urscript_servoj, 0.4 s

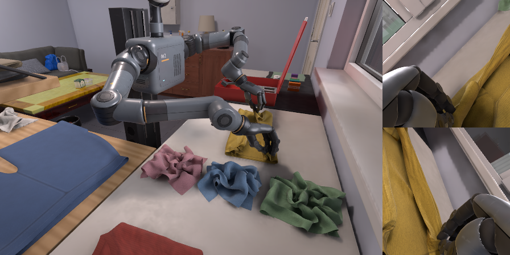R joints 30 67 -34 105 73 -33 -26, 662 -241 795, 45 4 -89, 53 80 30, 0, tips 18 47 120, 25 58 124, 6 58 124, -13 52 121. L joints 87 62 -85 118 -138 66 -96, 552 57 818, 25 2 -97, -96 11 -24, 0, tips 17 -46 120, 24 -58 125, 6 -56 124, -13 -51 121. Torso joints 493. Base. Camera 726 -876 1199, -43 77 -47, 87 49 0
servoj([0.5320, 1.1619, -0.6009, 1.8364, 1.2783, -0.5836, -0.4463]) # right
rq_move(255) # right
set_thumb([0.018, 0.047, 0.120]) # right
set_index([0.025, 0.058, 0.124]) # right
set_middle([0.006, 0.058, 0.124]) # right
set_ring([-0.013, 0.052, 0.121]) # right
servoj([1.5257, 1.0777, -1.4816, 2.0578, -2.4082, 1.1443, -1.6827]) # left
rq_move(255) # left
set_thumb([0.017, -0.046, 0.120]) # left
set_index([0.024, -0.058, 0.125]) # left
set_middle([0.006, -0.056, 0.124]) # left
set_ring([-0.013, -0.051, 0.121]) # left
set_torso([0.493])
set_base([0.000, 0.000, 0.0000])

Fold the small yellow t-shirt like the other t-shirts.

servoj([0.4800, 1.1879, -0.6044, 1.8779, 1.2227, -0.5051, -0.4235]) # right
set_thumb([0.022, 0.069, 0.107]) # right
set_index([0.023, 0.038, 0.115]) # right
set_middle([0.006, 0.048, 0.119]) # right
servoj([1.4948, 1.0607, -1.4996, 2.1007, -2.4804, 1.1730, -1.6196]) # left
set_thumb([0.021, -0.071, 0.106]) # left
set_index([0.023, -0.037, 0.115]) # left
set_middle([0.006, -0.047, 0.119]) # left
